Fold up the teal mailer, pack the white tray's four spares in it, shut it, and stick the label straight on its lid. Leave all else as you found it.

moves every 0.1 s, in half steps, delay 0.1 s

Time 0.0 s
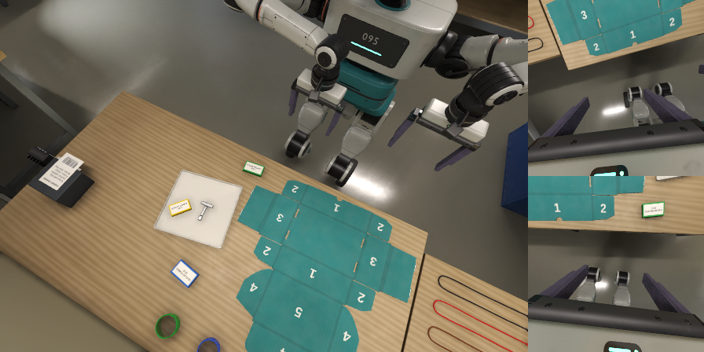C565 R542667375500600500417500555128e487595426 L611653338500600500417500555128e684577356

hold
R500496500 L500496500
R500484500e500484500 L500484500e500484500
R500466500e500466500 L500468500e500466500
R500454500e500456500 L500454500e500456500
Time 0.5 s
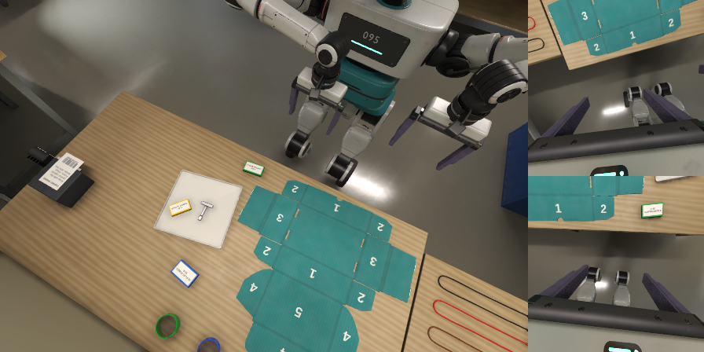C565 R542664375500600500417500555128e487594426 L611650338500600500417500555128e684575356

R500448500e500454502 L500446500e500454502
R500450500e500456502 L500450500e500456502
R500458500e500460500 L500460500e500460500
R500464500e500460500 L500464500e500460500
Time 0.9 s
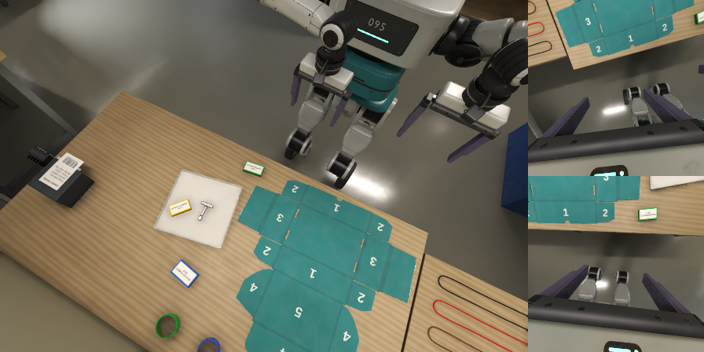C565 R542653375500600500417500555128e487584426 L611639338500600500417500555128e684566356

R500462500e500460500 L500462500e500460500
R500460500e500460500 L500460500e500460500
R500466500e500464498 L500466500e500462498
R500480500e500470498 L500478500e499468496
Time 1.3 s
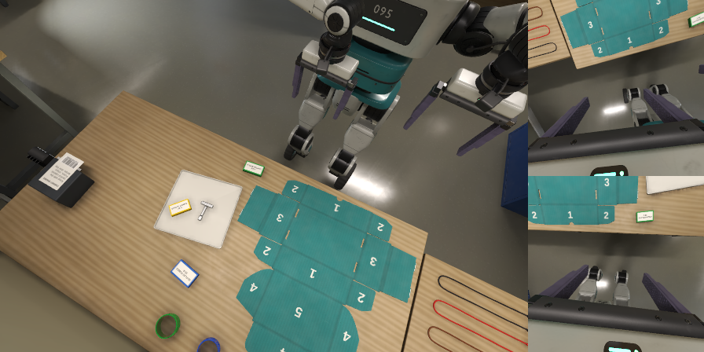C565 R542645375500600500417500555128e487575426 L611630338500600500417500555128e684557356

hold
hold
hold
L500498500
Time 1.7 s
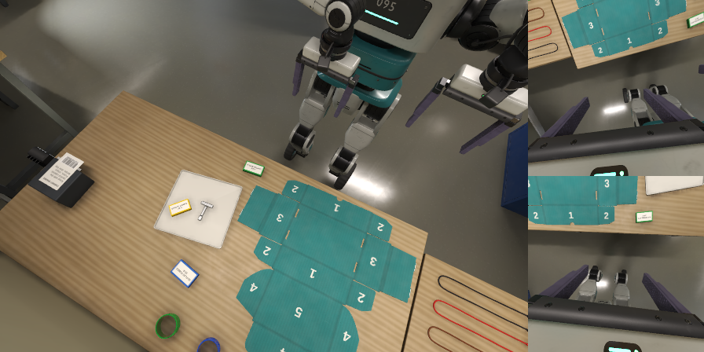C565 R542643375500600500417500555128e487571426 L611629338500600500417500555128e683553356

hold
B502500502
B512500508
B526500517
B540501525
